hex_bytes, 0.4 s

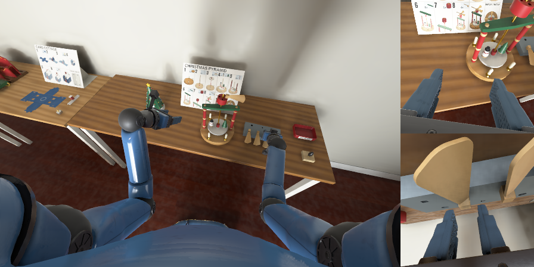R 424 760 552, 23 60 77, -96 0 29, 30. L -126 504 456, 41 64 65, 85 0 -53, 65. Base. Head 3 54. Camera 826, 0 81 58, 100 0 0

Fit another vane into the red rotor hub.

82C800847800800800AF48008008008008008004F7800800800800800
